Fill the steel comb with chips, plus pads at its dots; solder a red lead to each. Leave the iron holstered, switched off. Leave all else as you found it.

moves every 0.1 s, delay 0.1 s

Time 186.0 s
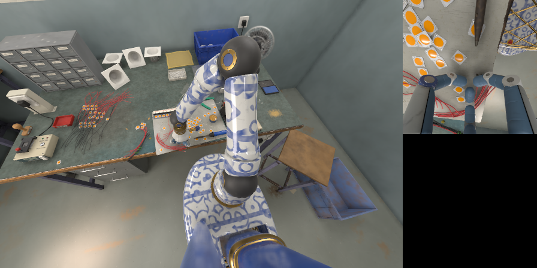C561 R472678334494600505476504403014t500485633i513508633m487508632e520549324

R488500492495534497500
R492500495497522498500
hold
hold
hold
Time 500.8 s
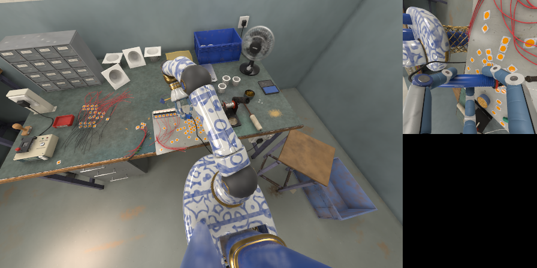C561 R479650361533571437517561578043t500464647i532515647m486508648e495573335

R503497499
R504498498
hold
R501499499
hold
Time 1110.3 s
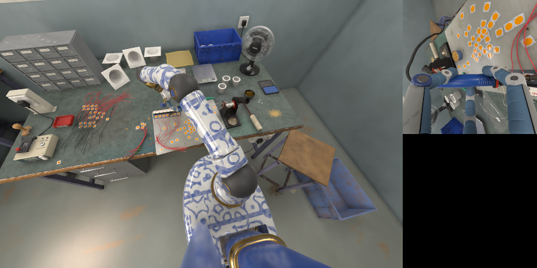C561 R475650381568573489446560559043t500464646i533515647m487508647e486578333

hold
hold
hold
hold
hold
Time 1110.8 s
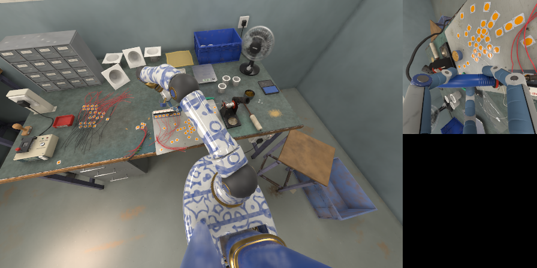C561 R475650381568573489446560559043t500464646i533515647m487508647e486578333

hold
hold
hold
hold
hold
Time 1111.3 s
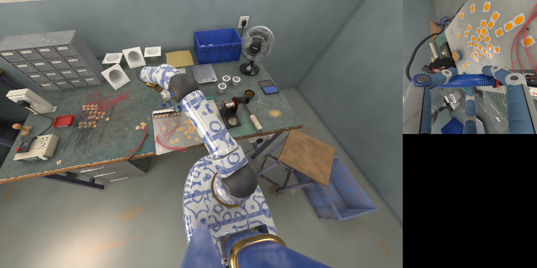C561 R475650381568573489446560559043t500464646i533515647m487508647e486578333

hold
hold
hold
hold
hold
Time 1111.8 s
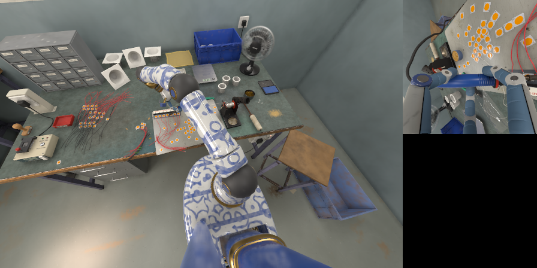C561 R475650381568573489446560559043t500464646i533515647m487508647e486578333

hold
hold
hold
hold
hold
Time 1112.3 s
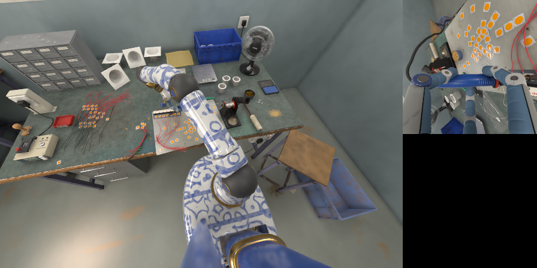C561 R475650381568573489446560559043t500464646i533515647m487508647e486578333

hold
hold
hold
hold
hold
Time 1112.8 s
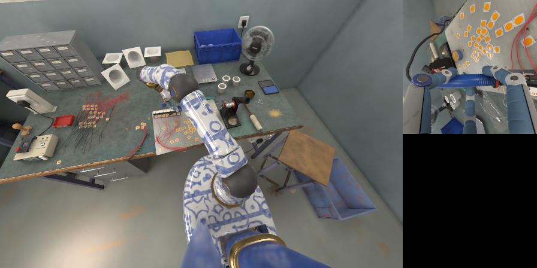C561 R475650381568573489446560559043t500464646i533515647m487508647e486578333

hold
hold
hold
hold
hold
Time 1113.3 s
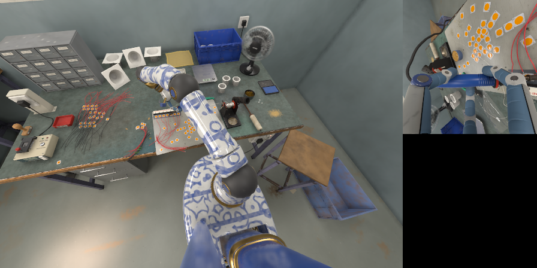C561 R475650381568573489446560559043t500464646i533515647m487508647e486578333

hold
hold
hold
hold
hold
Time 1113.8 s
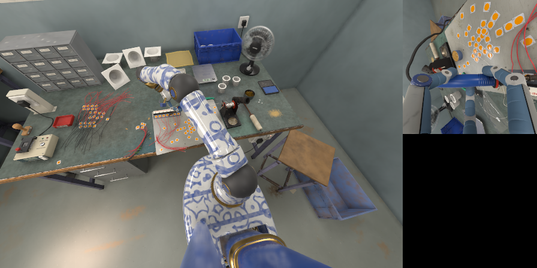C561 R475650381568573489446560559043t500464646i533515647m487508647e486578333

hold
R500498500
R500497500
R503495500
R506494501
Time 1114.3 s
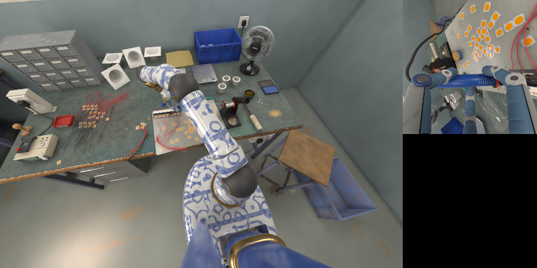C561 R475650381568573489446560559043t500464646i533515647m487508647e486578332

R505496501
R502498500
hold
hold
hold
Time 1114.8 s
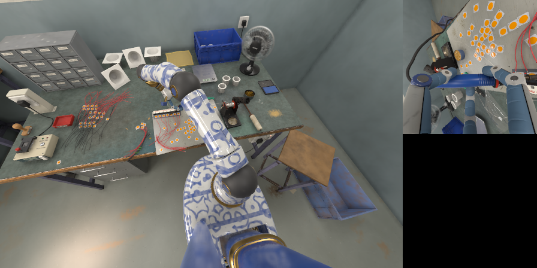C561 R477648381568572489446560559043t500464646i533515647m487508647e487576332

hold
hold
hold
hold
R492499498
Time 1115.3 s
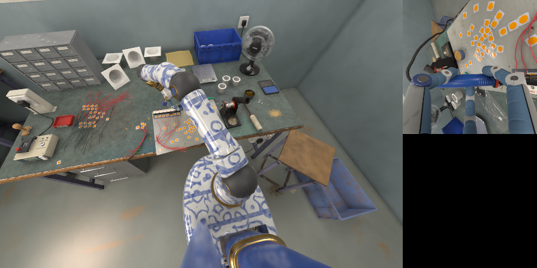C561 R477648381568572489446560559043t500464646i533515647m487508647e487576332

R484498497
R476498495
R474499495
R472500495
R472501495
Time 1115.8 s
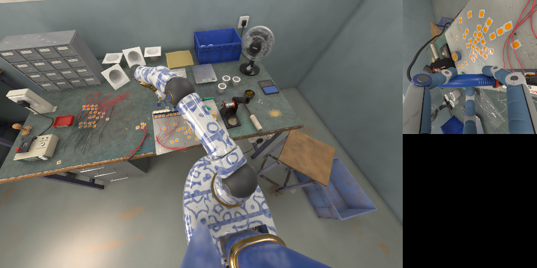C561 R468648380568573489446560559043t500464646i533515647m487508647e481582331

R475503495
R480503496
R489502497
hold
hold
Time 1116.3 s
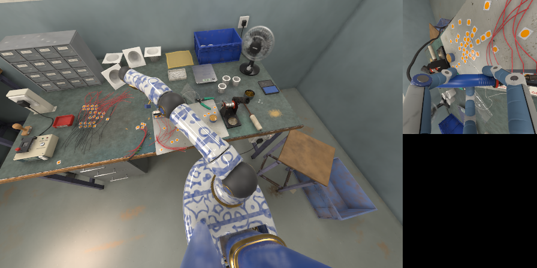C561 R457649378568573489446560559043t500464646i533515647m487508647e473595329

hold
hold
hold
hold
R500501500
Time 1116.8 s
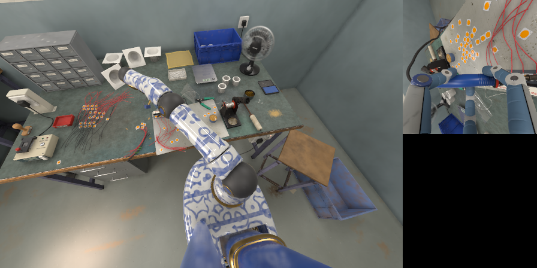C561 R457649377568572489446560559043t500464646i533515647m487508647e473594329

R501502500
R501502500
R501502500
hold
hold
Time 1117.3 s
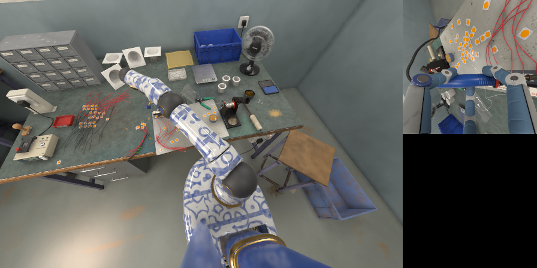C561 R457650377568573489446560559043t500464646i533515647m487508647e473594329

hold
hold
hold
hold
hold
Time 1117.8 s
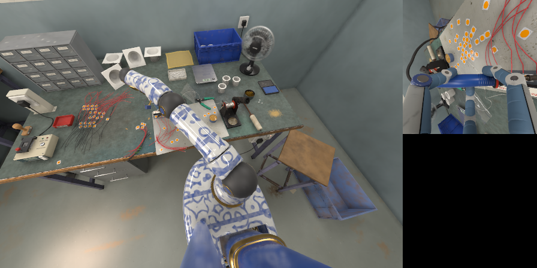C561 R457650377568573489446560559043t500464646i533515647m487508647e473594329

hold
hold
hold
hold
hold
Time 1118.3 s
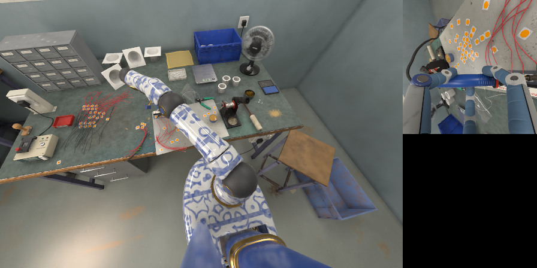C561 R457650377568573489446560559043t500464646i533515647m487508647e473594329

hold
hold
hold
hold
hold
